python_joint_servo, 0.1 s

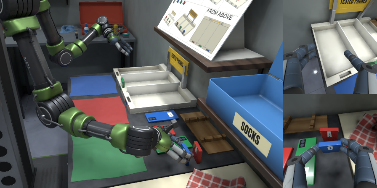R joints 45 13 86 64 -96 32, 594 -475 51, 82 2 -58, 2 -100 0, 50, tips 0 -33 145, 12 34 147, -12 34 147. L joints 36 9 110 72 -116 50, 548 331 146, 71 -31 -63, -36 -93 4, 75, tips 0 47 146, 12 -46 147, -12 -46 147. Torso joints 536. Base. Camera 274 -1083 625, 22 85 -47, 97 -23 3
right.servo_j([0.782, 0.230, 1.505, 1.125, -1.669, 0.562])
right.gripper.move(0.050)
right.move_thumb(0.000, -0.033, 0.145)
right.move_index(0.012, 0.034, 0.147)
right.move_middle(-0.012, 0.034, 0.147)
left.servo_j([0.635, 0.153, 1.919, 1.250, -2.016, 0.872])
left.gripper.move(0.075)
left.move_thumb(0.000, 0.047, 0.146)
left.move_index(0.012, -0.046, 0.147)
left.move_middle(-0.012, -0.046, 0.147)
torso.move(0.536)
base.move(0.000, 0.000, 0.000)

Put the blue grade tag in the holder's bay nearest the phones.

right.servo_j([0.786, 0.227, 1.570, 1.132, -1.699, 0.615])
right.gripper.move(0.036)
right.move_thumb(0.000, -0.023, 0.143)
right.move_index(0.012, 0.026, 0.146)
right.move_middle(-0.012, 0.025, 0.146)
left.gripper.move(0.076)
